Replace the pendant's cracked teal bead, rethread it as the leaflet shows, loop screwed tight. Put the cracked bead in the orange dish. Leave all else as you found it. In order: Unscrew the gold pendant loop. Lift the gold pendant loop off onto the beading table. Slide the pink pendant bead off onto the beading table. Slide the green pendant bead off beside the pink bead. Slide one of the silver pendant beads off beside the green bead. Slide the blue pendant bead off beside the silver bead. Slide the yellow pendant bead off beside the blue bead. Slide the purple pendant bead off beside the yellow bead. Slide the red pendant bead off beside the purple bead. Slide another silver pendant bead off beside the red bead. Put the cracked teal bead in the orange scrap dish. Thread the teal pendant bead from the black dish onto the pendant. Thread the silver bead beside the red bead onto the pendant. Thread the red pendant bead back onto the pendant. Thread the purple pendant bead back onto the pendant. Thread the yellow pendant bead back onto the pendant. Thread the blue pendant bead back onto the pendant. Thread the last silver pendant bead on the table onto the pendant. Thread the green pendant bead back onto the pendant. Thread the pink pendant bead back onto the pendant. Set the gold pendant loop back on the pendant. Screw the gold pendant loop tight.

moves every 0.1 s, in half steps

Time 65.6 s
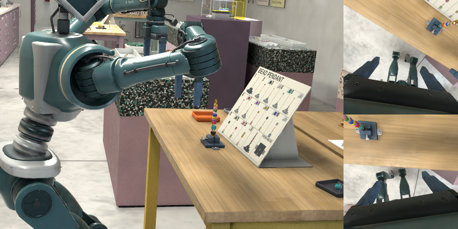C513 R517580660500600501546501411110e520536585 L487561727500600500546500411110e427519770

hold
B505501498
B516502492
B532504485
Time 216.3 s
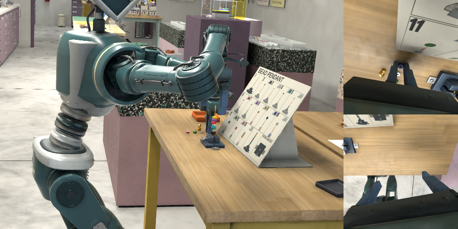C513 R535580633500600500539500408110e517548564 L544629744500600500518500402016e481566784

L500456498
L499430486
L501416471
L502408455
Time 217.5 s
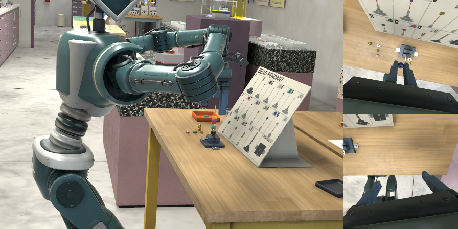C513 R535580633500600500539500408110e517548564 L544586713500600500518500402016e494545766

L500498449
L499502474
L500502492
hold
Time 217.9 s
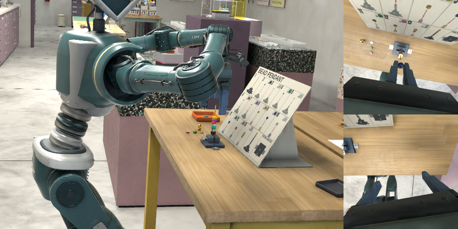C513 R535580633500600500539500408110e517548564 L544586706500600500519500402016e496544761

hold
hold
L500518500
L500532500
L500534502
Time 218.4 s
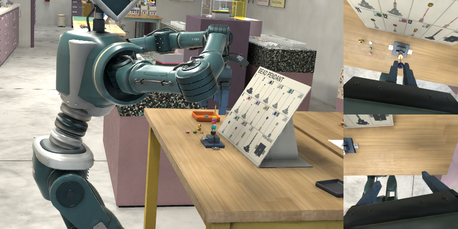C513 R535580633500600500539500408110e517548564 L544590706500600500518500402016e496546761

L500526502
L500530500
L500538500
L500542500
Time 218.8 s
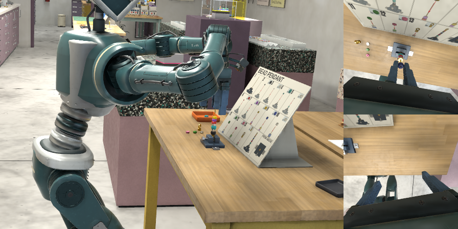C513 R535580633500600500539500408110e517548564 L544596706500600500518500402016e496550762

L500538500
L500526500
L500514500
hold
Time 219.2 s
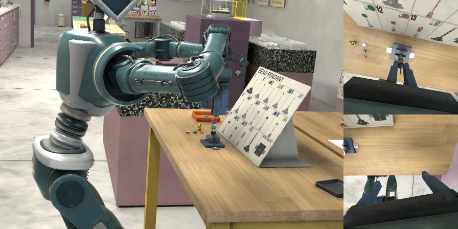C513 R535580633500600500539500408110e517548564 L545602706500600500518500402016e496553763

hold
hold
L500500500500500500511
hold
hold
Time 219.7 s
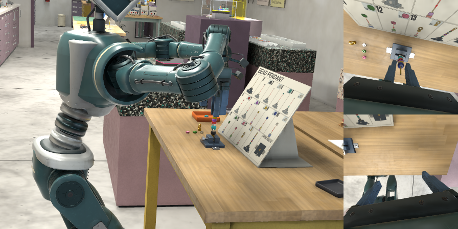C513 R535580633500600500539500408110e517548564 L545602706500600500518500402027e496553763

hold
L500492500
L500480500
L500462500
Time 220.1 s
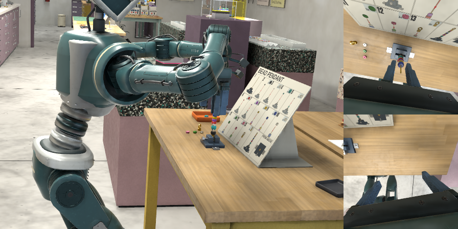C513 R535580633500600500539500408110e517548564 L545600706500600500518500402027e496552762

L500446500
L497434515
L492430542
L488452574
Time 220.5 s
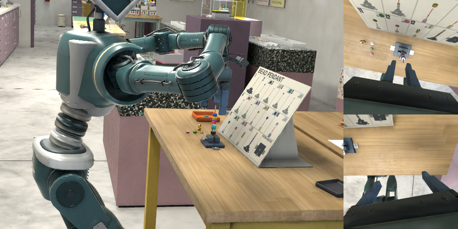C513 R535580633500600500539500408110e517548564 L544588709500600500518500402027e494545764

L483496593
L483542593
L485576580e459536565
L486594568500500500497
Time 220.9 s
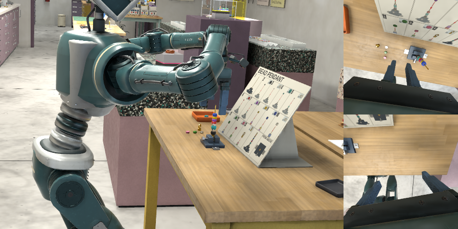C513 R535580633500600500539500408110e517548564 L540594728500600500519500402027e486549778

L487598561
L489598561
L491596559
L494584544
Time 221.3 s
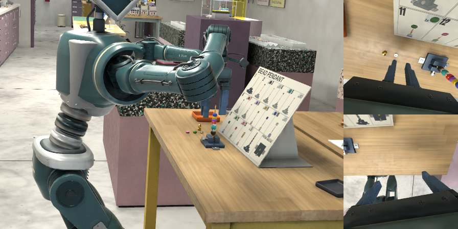C513 R535580633500600500539500408110e517548564 L538614740500600500518500402024e479559787

L496564523
L500538508
L498520502
L500508500
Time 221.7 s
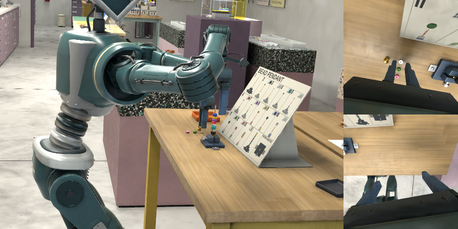C513 R535580633500600500539500408110e517548564 L537623744500600500518500402024e477564788

hold
hold
hold
L500520500
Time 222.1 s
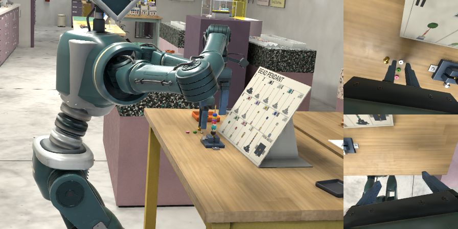C513 R535580633500600500539500408110e517548564 L537624743500600500518500402024e477564788

L500536498500500500486
L500532498
hold
hold
hold
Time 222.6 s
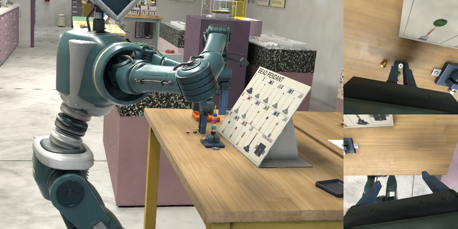C513 R535580633500600500539500408110e517548564 L537629743500600500518500402013e478566788

L500500500500500500496
L500500500500500500504
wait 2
L500480500
L500456498
L504430487
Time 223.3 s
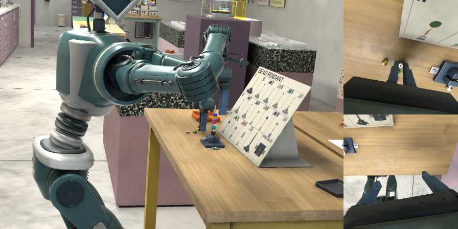C513 R535580633500600500539500408110e517548564 L537625743500600500518500402013e478564788

L505416473
L508410458
L508410448
L510408443
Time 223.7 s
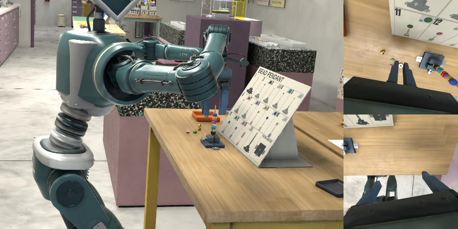C513 R535580633500600500539500408110e517548564 L539607735500600500518500402013e482556784

L511412441
L512420433
L514434424
L516452415
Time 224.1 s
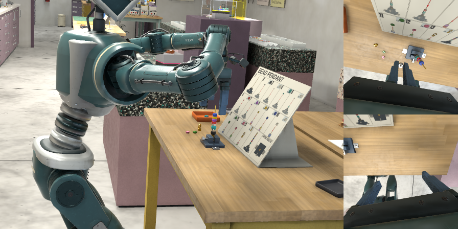C513 R535580633500600500539500408110e517548564 L541590721500600500518500402013e489547774

L516472413
L513490430
L509498451
L504502477
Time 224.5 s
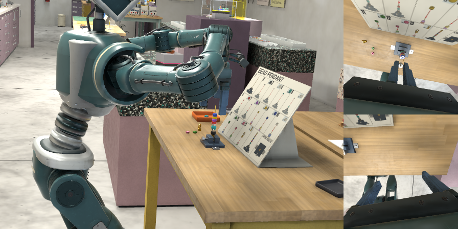C513 R535580633500600500539500408110e517548564 L544586707500600500518500402013e496545762

L500502492500500500500
hold
L500500500
L500502500
L500516500
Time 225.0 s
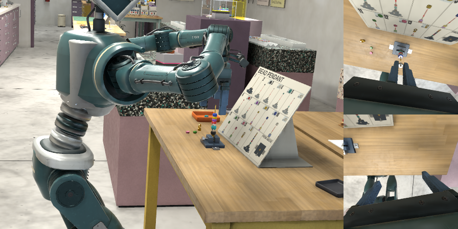C513 R535580633500600500539500408110e517548564 L544586706500600500519500402013e496545761

L500532500
L502532500
L500526502
L500526500
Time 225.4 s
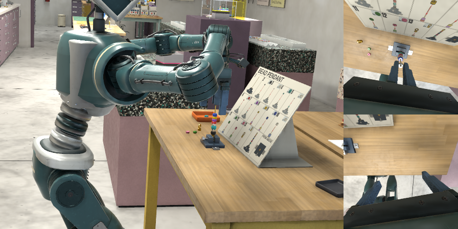C513 R535580633500600500539500408110e517548564 L544592706500600500518500402013e496548762

L500528500
L500528500
L500526500
L500518500
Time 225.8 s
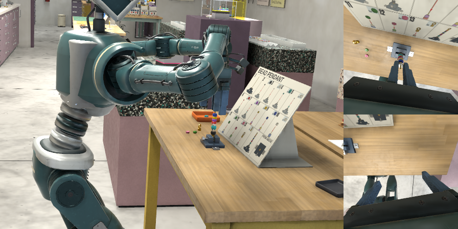C513 R535580633500600500539500408110e517548564 L544598706500600500518500402013e496551762

L500510500
hold
L500502500
hold
hold
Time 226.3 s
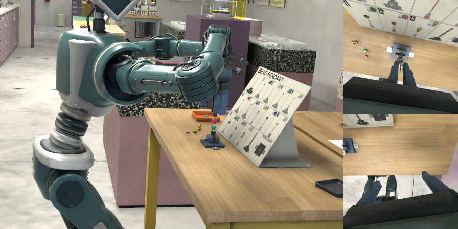C513 R535580633500600500539500408110e517548564 L544599706500600500518500402013e496551762

L500500500500500500511
hold
hold
hold
L500494500
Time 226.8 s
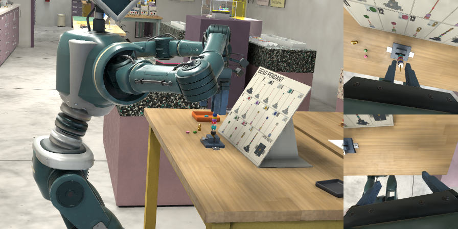C513 R535580633500600500539500408110e517548564 L544599706500600500518500402024e496551762

L500470500
L499442504
L489426527
L480432555
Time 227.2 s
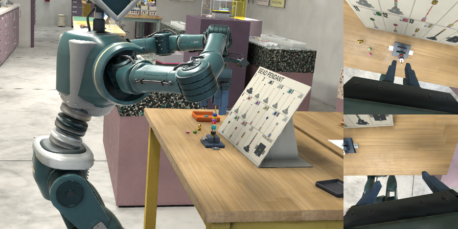C513 R535580633500600500539500408110e517548564 L544590707500600500518500402024e495547763

L471472581e460486569
L467518592e454508578
L467562586
L473584572
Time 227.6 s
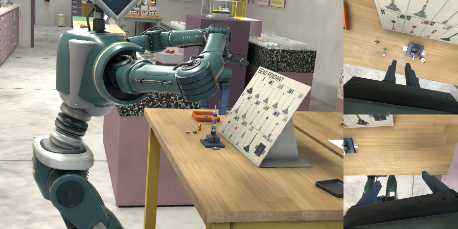C513 R535580633500600500539500408110e517548564 L537591725501600500519500402024e486547778

L475596564
L477596561
L478598557
L481590550
